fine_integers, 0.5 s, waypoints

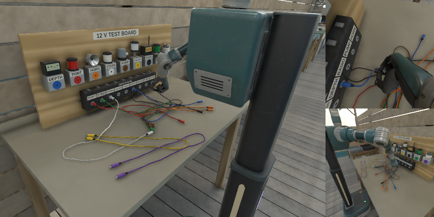R 566 -299 79, 50 35 -79, -16 -86 -49, 1, tips 18 36 106, 19 57 107, 7 46 62, -10 44 56, -22 42 50. Base. Camera -170 574 557, 53 -71 -46, -78 -62 5
56600,-29912,7927,-25807,3926,-6515,52,1820,3555,10582,1855,5661,10743,657,4554,6204,-996,4370,5559,-2194,4180,5043,0,0,0

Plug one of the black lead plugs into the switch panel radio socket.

62906,-29715,6387,-25394,1814,-5935,0,2222,6467,8378,2579,2962,8341,660,4552,6212,-1005,4377,5554,-2226,4167,5055,5,5,-3
